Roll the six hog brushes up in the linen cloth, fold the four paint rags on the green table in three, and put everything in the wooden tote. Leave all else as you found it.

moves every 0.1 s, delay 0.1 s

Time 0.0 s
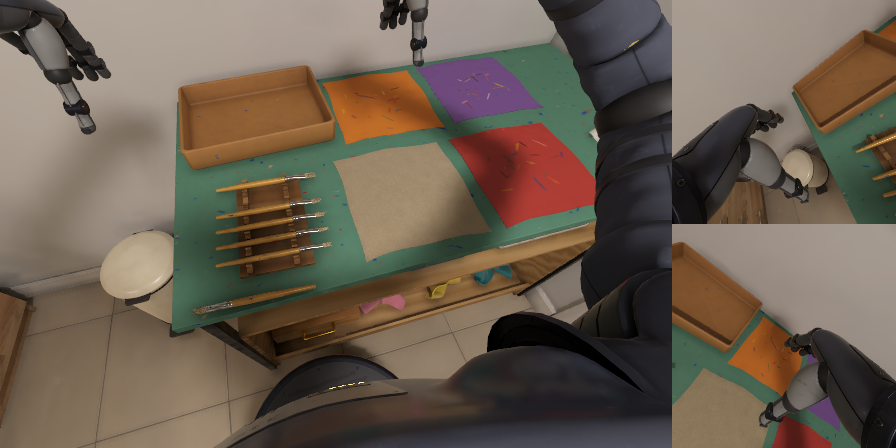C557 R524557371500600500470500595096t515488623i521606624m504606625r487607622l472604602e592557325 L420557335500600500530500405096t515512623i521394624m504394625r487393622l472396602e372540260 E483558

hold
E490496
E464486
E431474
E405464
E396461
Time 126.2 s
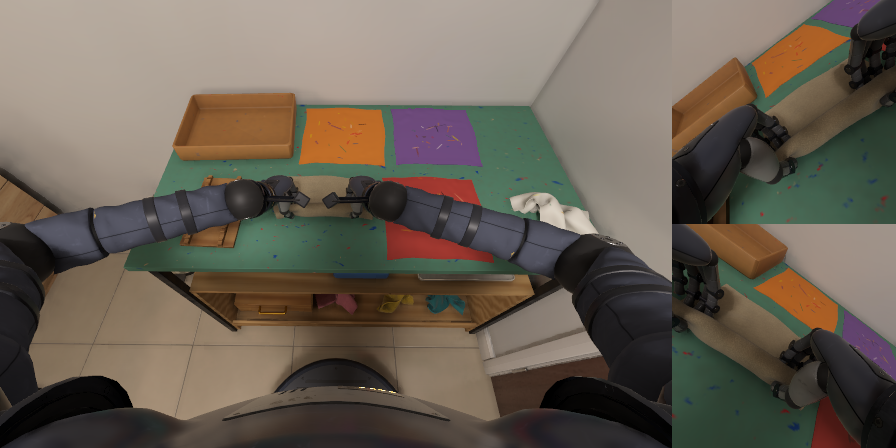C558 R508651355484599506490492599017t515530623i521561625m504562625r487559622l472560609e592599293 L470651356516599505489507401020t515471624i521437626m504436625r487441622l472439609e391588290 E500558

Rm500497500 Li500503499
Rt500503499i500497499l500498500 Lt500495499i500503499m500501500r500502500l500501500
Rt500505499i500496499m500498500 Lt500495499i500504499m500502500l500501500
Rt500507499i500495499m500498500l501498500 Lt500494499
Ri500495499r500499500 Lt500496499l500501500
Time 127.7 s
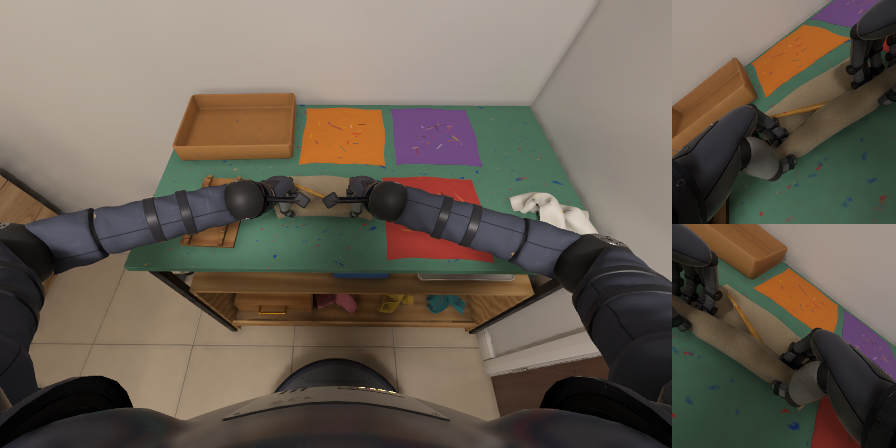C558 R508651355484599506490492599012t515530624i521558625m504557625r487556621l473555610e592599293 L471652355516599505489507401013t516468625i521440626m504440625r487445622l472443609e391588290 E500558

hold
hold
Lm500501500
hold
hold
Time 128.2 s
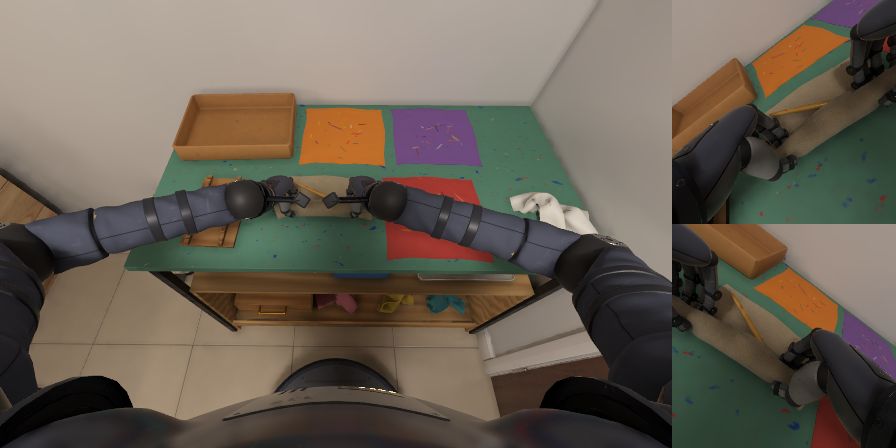C558 R508651355484599506490492599013t515529624i521558625m504557625r487556621l473554610e592599293 L471651355516599505489507401013t516469625i521441626m504441625r487446622l472445609e391588290 E500558

Li500502500r500501499
hold
Lt499498500
Lt499497499i500503499m500501500r500501500
Ll500501500
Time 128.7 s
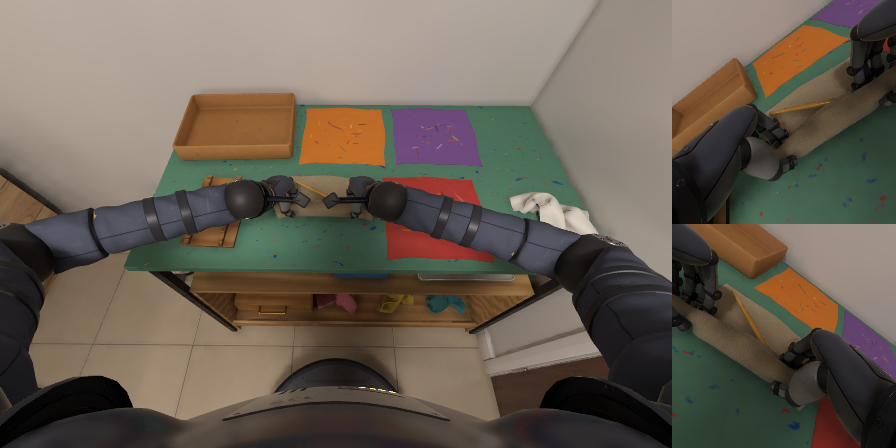C558 R508651355484599506490493599013t515529624i521558625m504557625r487556621l473554610e592599293 L471651355516599505489507401013t516469625i521441626m504441625r487447621l472445609e391588290 E500558

Lr500502500
Lm500501500
hold
hold
hold
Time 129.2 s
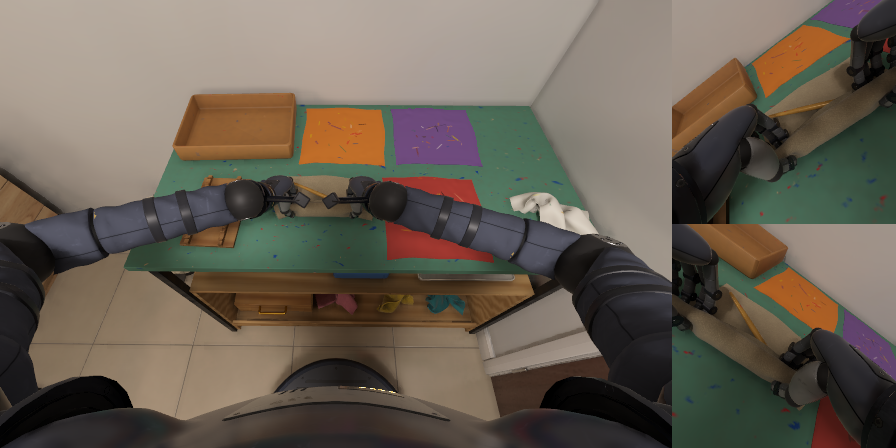C558 R508651355484599506490493599013t515529624i521558625m504557625r487556621l473554610e592599293 L471651355516599505489507401012t516469625i521441626m504442625r487448622l472446609e391588290 E500558

hold
hold
hold
hold
hold
hold
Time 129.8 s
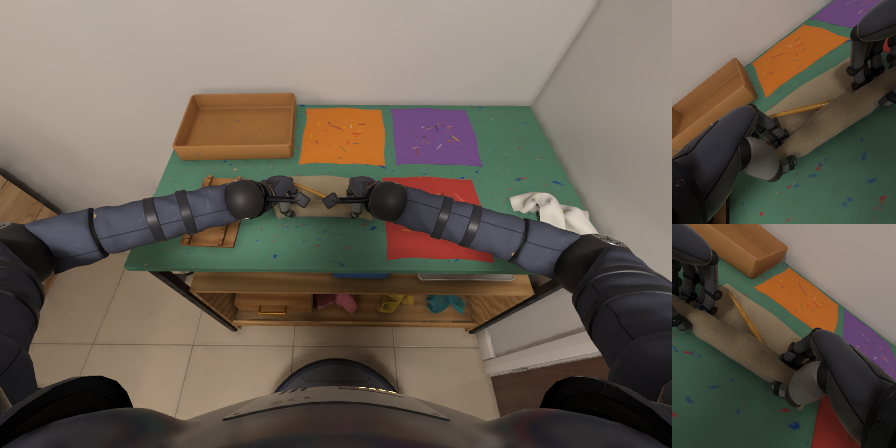C558 R508651355484599506490493599013t515529624i521558625m504557625r487556621l473554610e592599293 L471651355516599505489507401012t516469625i521441626m504442625r487448622l472446609e391588290 E500558

hold
hold
hold
hold
hold
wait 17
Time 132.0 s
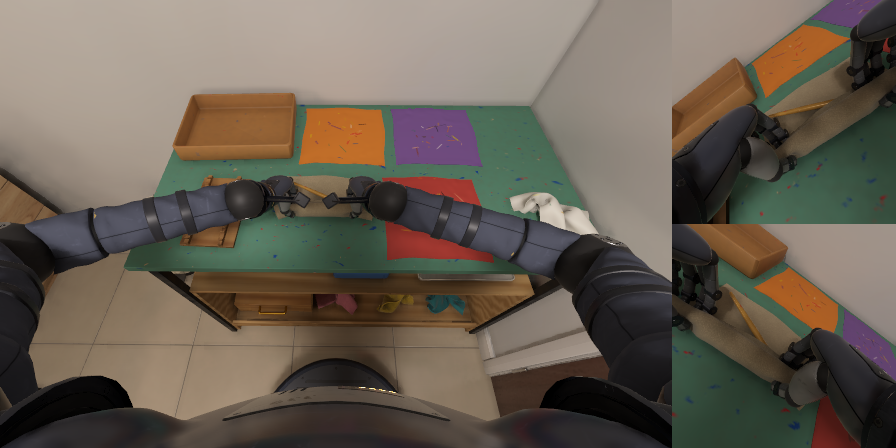C558 R508651355484599506490493599013t515529624i521558625m504557625r487556621l473554610e592599293 L471651355516599505489507401012t516469625i521441626m504442625r487448622l472446609e391588290 E500558

hold
hold
hold
hold
hold
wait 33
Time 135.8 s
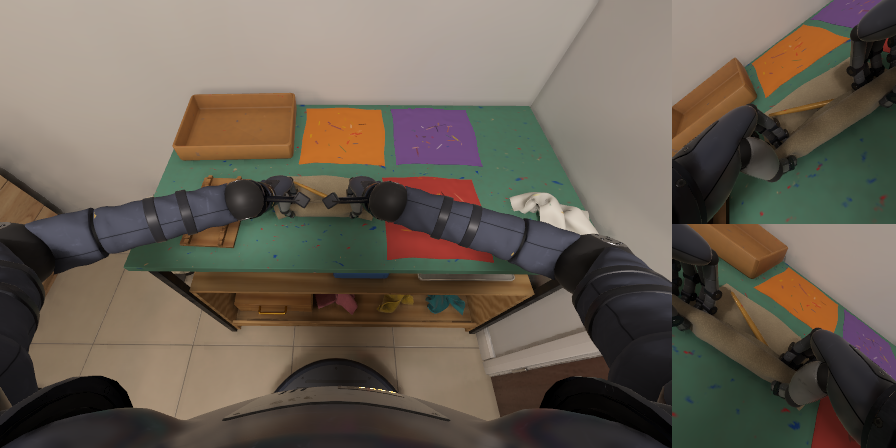C558 R508651355484599506490493599013t515529624i521558625m504557625r487556621l473554610e592599293 L471651355516599505489507401012t516469625i521441626m504442625r487448622l472446609e391588290 E500558

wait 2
Rr500501500
Rt500499500i500503500m500504500r500505501l499505501 Lt499500500i500498500m500496500r500495501l500495501
Rt500493500i500512501m500512501r500509501l499514501 Lt499508500i500489500m500488500r500485501l499488501
Rt500488500i500514500m500514500r500519500l500524500 Lt499513500i500484500m500485500r500481500l500479500
Rt500489500i500514500m500514500l501519499 Lt500513500i500485500m500487500r500480499l500481499
Ri500516500m500513500r500512499 Lm500491500r501488499l501490499
Ri500513500m500508500r500505500l500505499 Lr500493499l501493499
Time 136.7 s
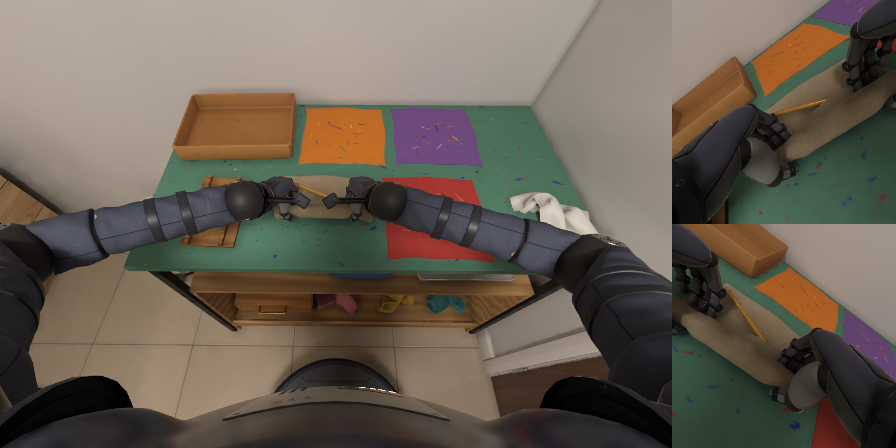C558 R508652355484599506490493599035t515519625i521569625m504570625r487573622l472574610e592599293 L470652355515599505489506401037t515480625i521427626m504428625r487429622l471428610e391588290 E500558

Ri500512500m501506500 Lr500498500
Rl500502500
R500501500
Rt500502500i500503500m500501500r500498500l500498500
Rt500507499i500497500m500499500
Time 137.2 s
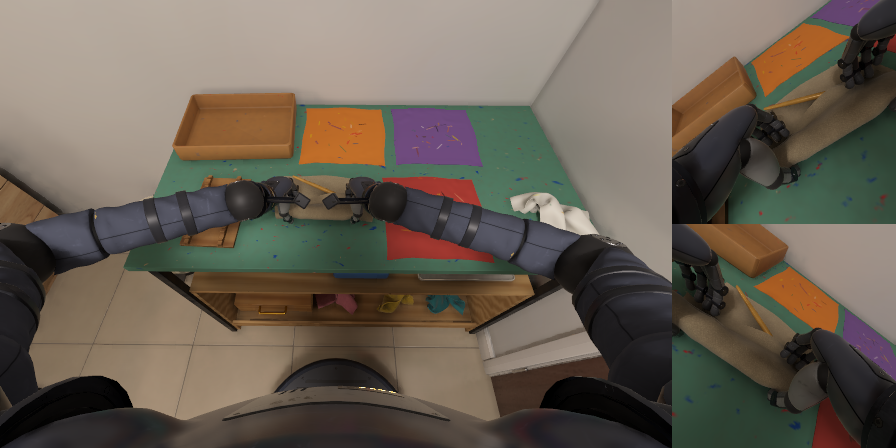C558 R508652355484599506490493599050t515516624i521583625m505580625r487578622l472580609e592599293 L470652355515599505489507401045t515483625i521423626m504423625r487423622l472421609e391588290 E500558

Rt500511498i500494500m499497499
Rt501512498i500492500
Rm500497500r500499500l500499500
Rt500503500m500498500r500498500l501498500
R500498500t500498501m500498501r500497500l501497500 L500498500
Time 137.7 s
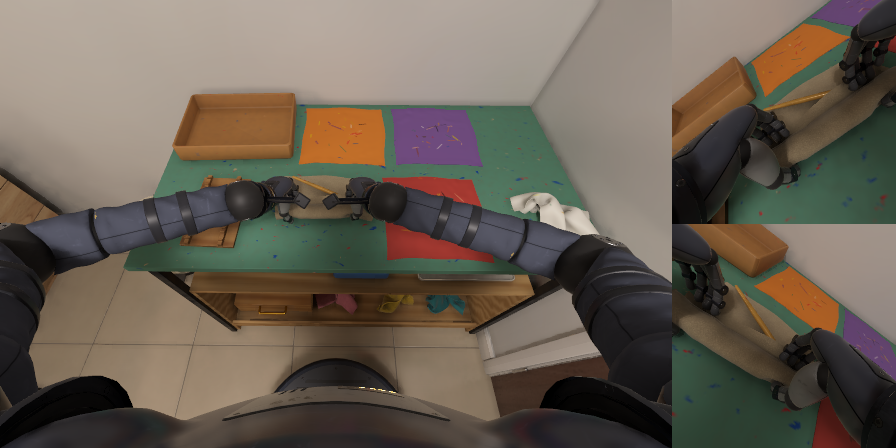C558 R508652355485599505490493599033t516529623i521576625m504577624r487576622l472577609e592599293 L471652355515599505489507401045t515483625i521423626m504423625r487423622l472421609e391588290 E500558

R500493500r500497500l500497500e502494504 L500493500499500500500
R500487500t500497501m500499500r500497500l500497500 L500487501497500500500e498489506
R501482500m500499500 L500482502496500500500e498485508
R502482501t499490501i500501501m500502500r500505500l500506500 L500482504494500500500
R503482503l500506500 L500484507490500500500
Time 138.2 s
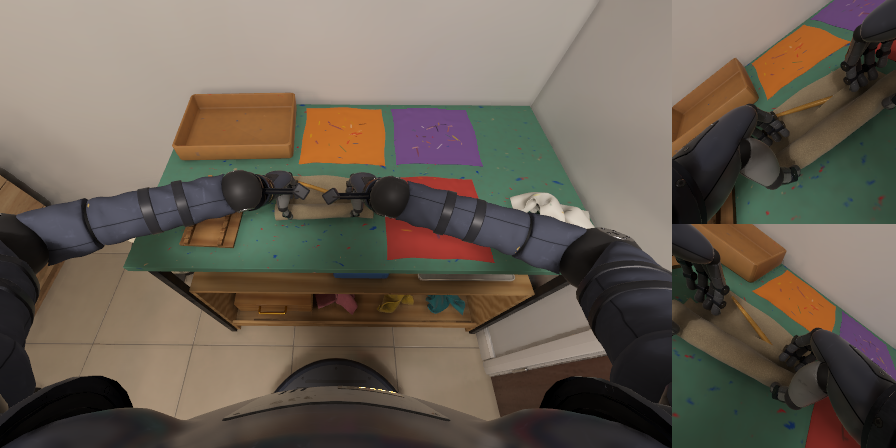C558 R508647355484599505490493599034t516526624i521576625m504575625r487571622l472573609e593596294 L471647355516599501489503401045t515483625i521423626m504423625r487423622l472421609e390584292 E500558

R505485505499500500500i500501500 L501488512488500500500
R508489509498500500500 L502491517487500500500
R509492512498500500500 L503494520487500500500
R508495512498500500500 L504496521488500500500
R507496511498500500500 L503498519490500500500
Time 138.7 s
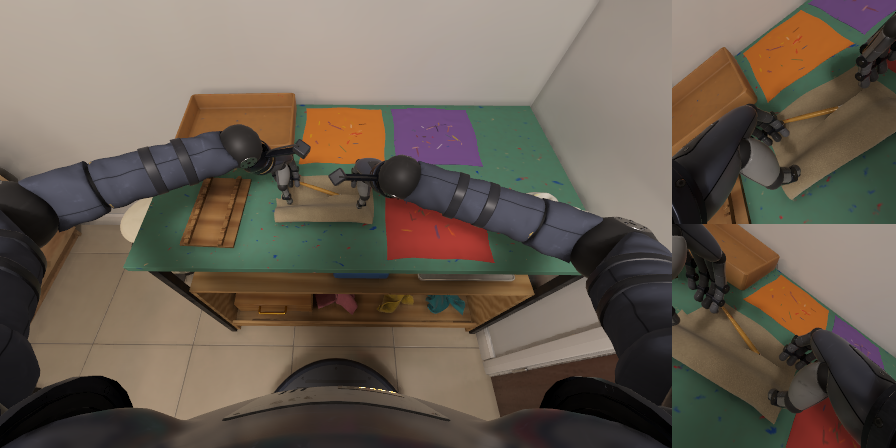C558 R511640358484599504490495599045t515517625i521577625m504577625r487577622l472579609e595592296 L471641361516597482489484402045t515483625i521423626m504423625r487423622l472421609e396577300 E500558

R507497509 L502498517492500501500
R506499507499500500500 L502499514493500501500
R505500506499500500500 L502499511494500500500
R504500505499500500500 L502500508496500500500
hold
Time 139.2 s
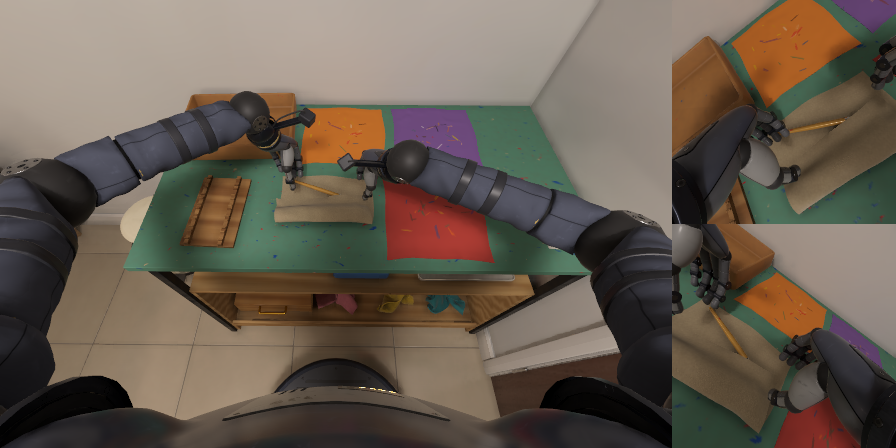C558 R515639363485599501490498599045t515517625i521577625m504577625r487577622l472579609e595590297 L473640370515592464489465407045t515483625i521423626m504423625r487423622l472421609e406576307 E500558

hold
hold
hold
L500501504498499502500t500502500i500498500m500497500r500497500l500498500
L501502508496499505500l500497500
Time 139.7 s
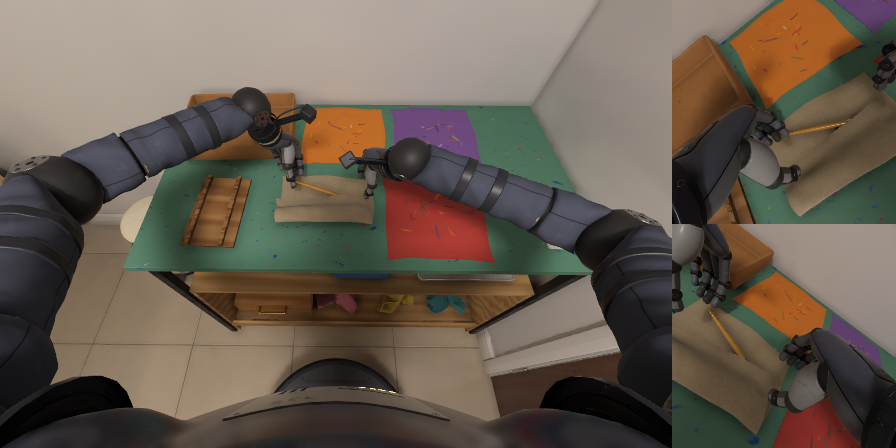C558 R516638364484599500490498599045t515517625i521577625m504577625r487577622l472579609e596590297 L473640371515592463489464407045t515483625i521423626m504423625r487423622l472421609e408576308 E500558

R500500500 L502503510495498507500t500502500m500498500l500498500
L502504511494498509500i500499500
L502506511493498509500
L501508511494498508500
L501509508496499505500
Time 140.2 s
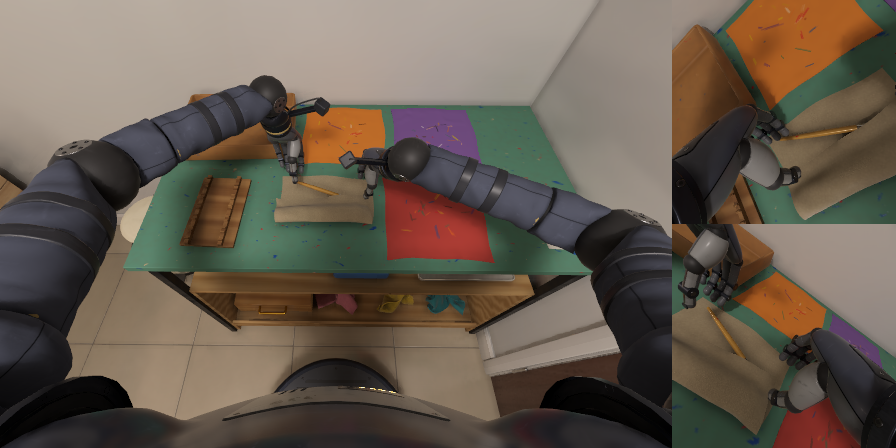C558 R516639364485599500490498599045t515517625i521577625m504577625r487577622l472579609e595590297 L473642376505588453498453412049t515485625i521421626m504421626r487420622l472418609e422574313 E500558

L500510504498500503500
L500510501
L500509500
L499507500
L500505500
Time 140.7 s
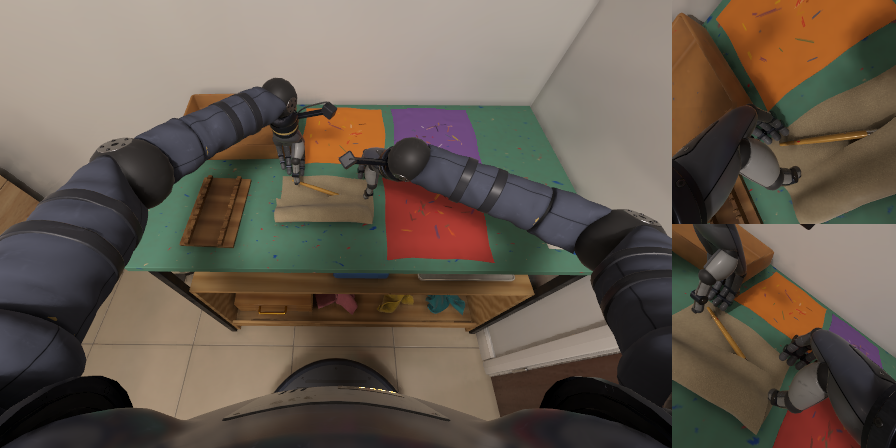C558 R516638364485599500490498599045t515517625i521577625m504577625r487577622l472579609e595590297 L473647378501586449501449414049t515485625i521421626m504421626r487420622l472418609e431575315 E500558

hold
hold
L500500500
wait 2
L500500498
L500500496
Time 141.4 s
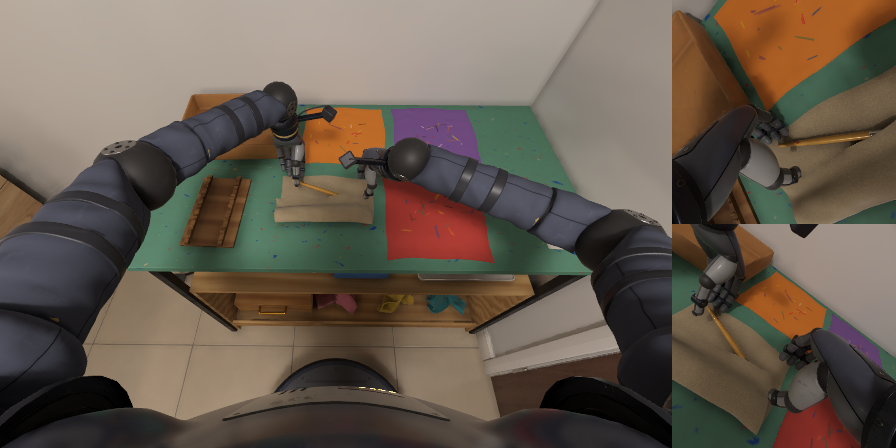C558 R516639364484599500490498599045t515517625i521577625m504577625r487577622l472579609e595590297 L473648378500586450501450414049t515485625i521421626m504421626r487420622l472418609e431576315 E500558

L499500494
L499500492e489497498
L499500491
L500499492
L500500492
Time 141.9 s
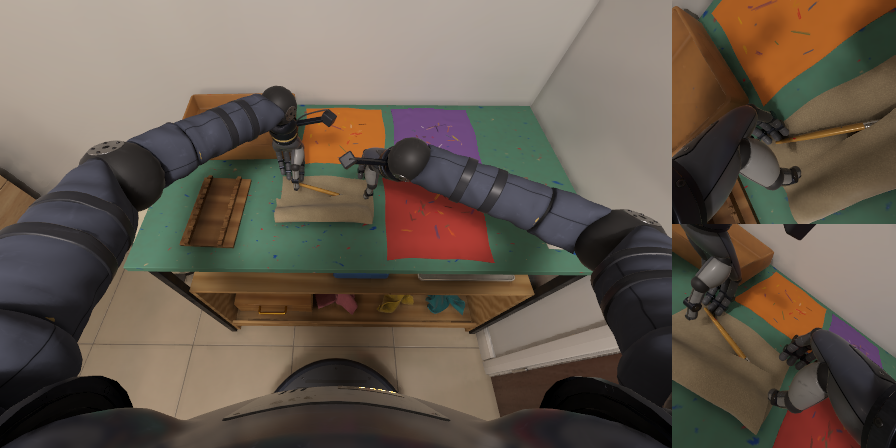C558 R516639364484599500490498599045t515517625i521577625m504577625r487577622l472579609e595590297 L473649375500587450501450413049t515485625i521421626m504421626r487420622l472418609e427576314 E500558

L500500492
L499500492
L499499492
L499500491
L499500491
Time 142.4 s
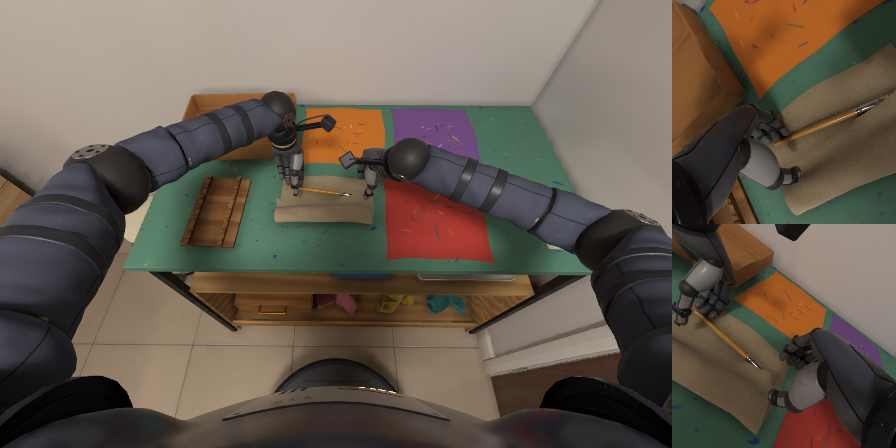C558 R516639364484599500490498599045t515517625i521577625m504577625r487577622l472579609e595590297 L473648371500587450501450413049t515485625i521421626m504421626r487420622l472418609e422576313 E500558

L500500492
L500500493
L500500494
L500500495
L499500496
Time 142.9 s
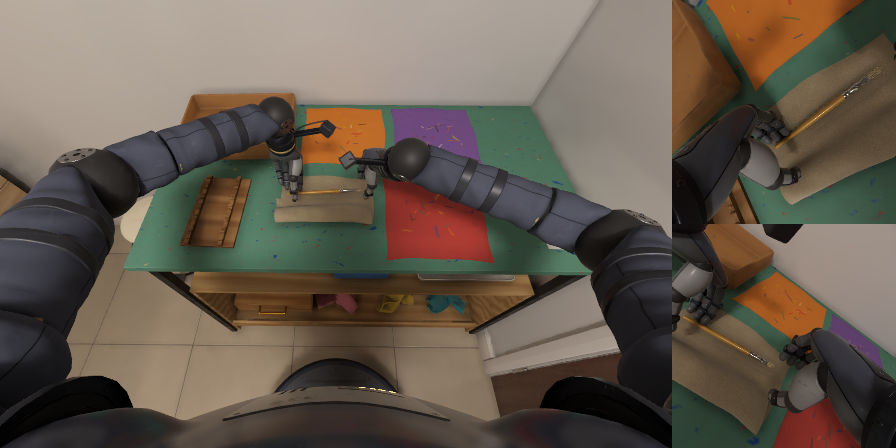C558 R516639364484599500490498599045t515517625i521577625m504577625r487577622l472579609e595590297 L472649366500586450501450414049t515485625i521421626m504421626r487420622l472418609e418577312 E500558

L499499496
hold
hold
L501500500
hold
